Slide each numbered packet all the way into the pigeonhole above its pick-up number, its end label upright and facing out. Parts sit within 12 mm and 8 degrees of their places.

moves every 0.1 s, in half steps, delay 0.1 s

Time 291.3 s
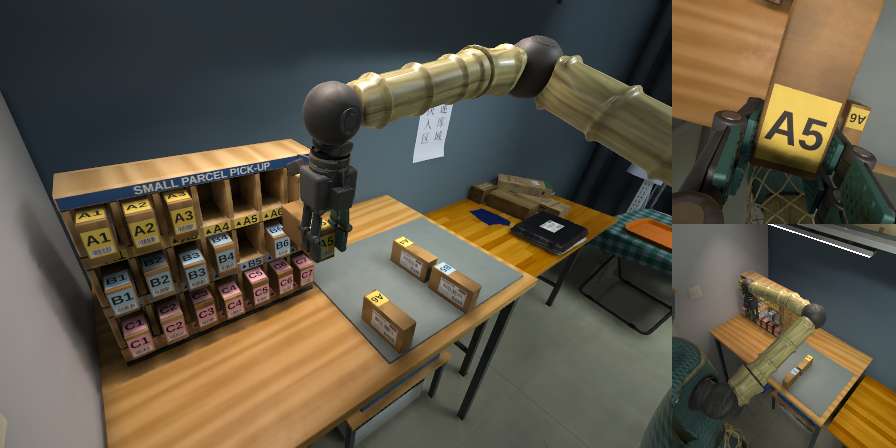C531 R495581370497600506582499558042e599512430

R428476472
R451482482
R475490492
R492496498500502502500
hold
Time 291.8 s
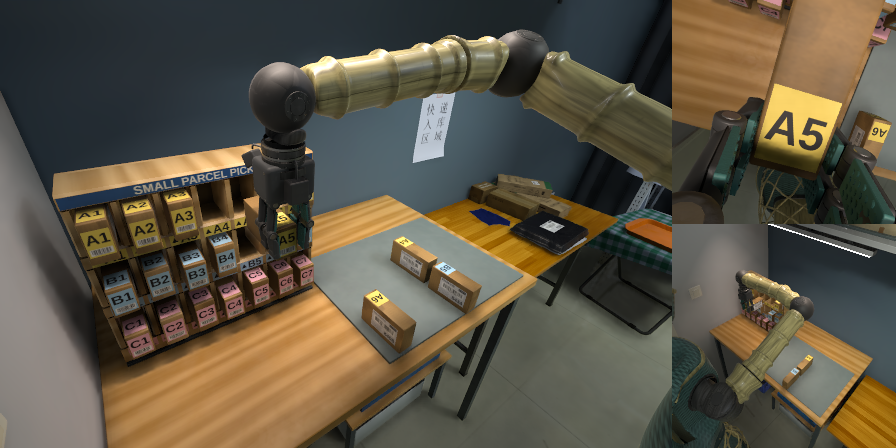C531 R483577365496600506582500557042e590511423

hold
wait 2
R502500500
hold
R502498499
hold
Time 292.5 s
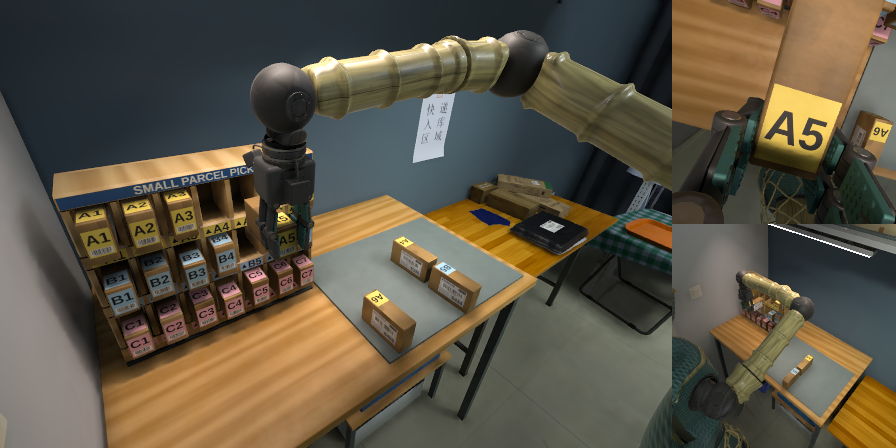C531 R484577366496600505582500557042e590511423

hold
hold
R488500518
R475500535e496512501
R469500544e494514501
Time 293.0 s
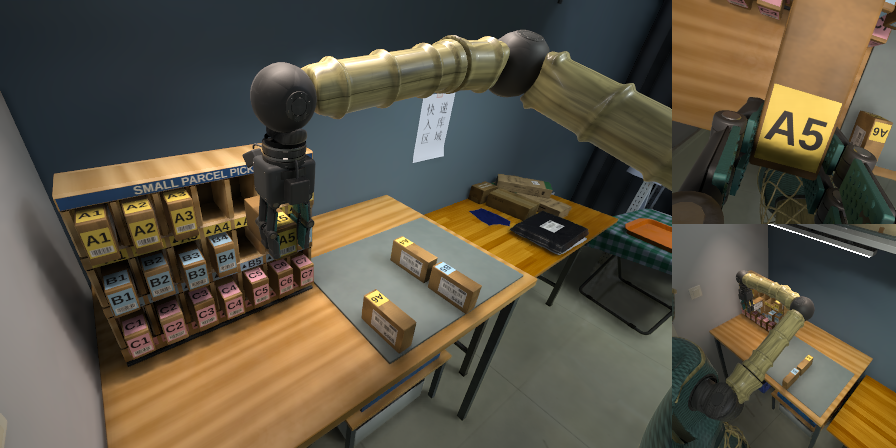C531 R481577369496600505582500557042e589512423

R465500549e492514500
R463498551e490512498
R463498551e489510495
R463500553e487510493
R462500555e487510493
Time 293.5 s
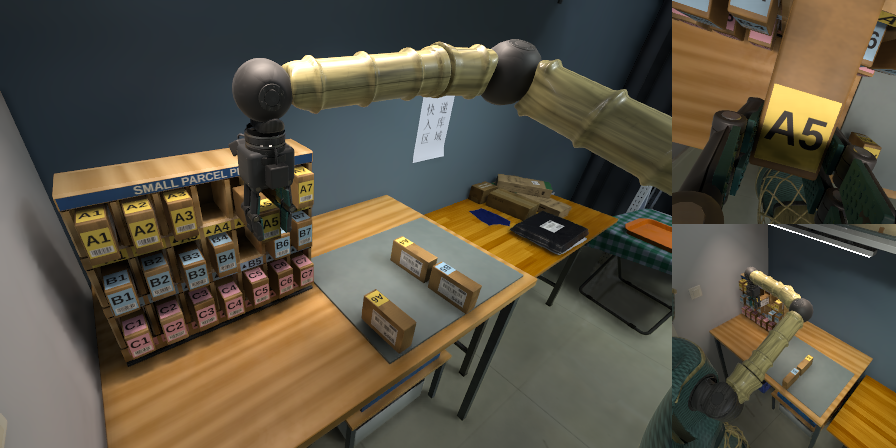C531 R472577382496600505582500557042e586516422

R464502553e485512492
R465502551e483512492
R469502544e483514492
R473502537
R485504521
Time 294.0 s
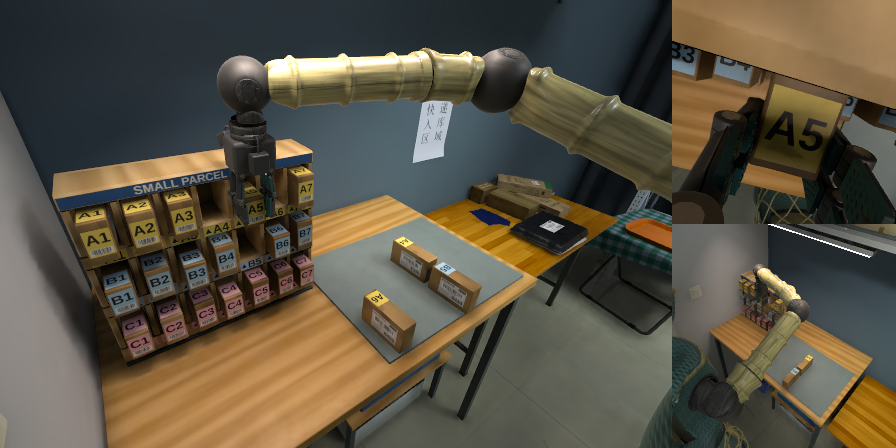C531 R462578396496600505582500557042e582519420

hold
hold
R500502500500500500510
R500502500500500500506
hold
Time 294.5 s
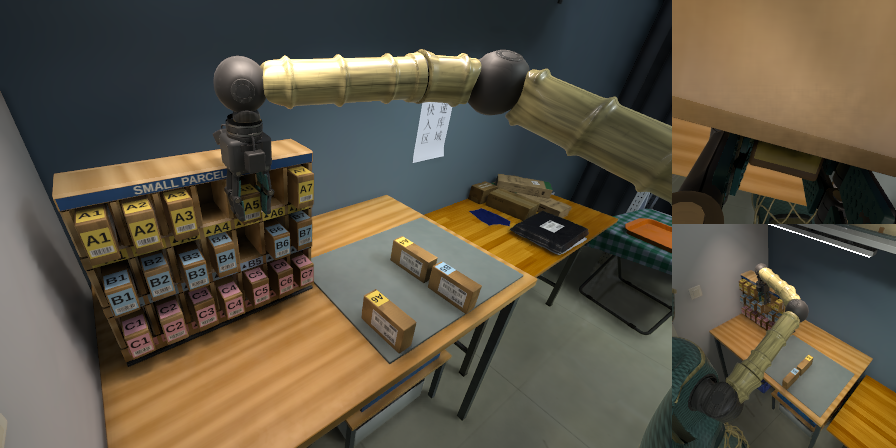C531 R462578397496600506582500557052e582519419

hold
R503498495
R513498479
R526500461
R540498444e519488513
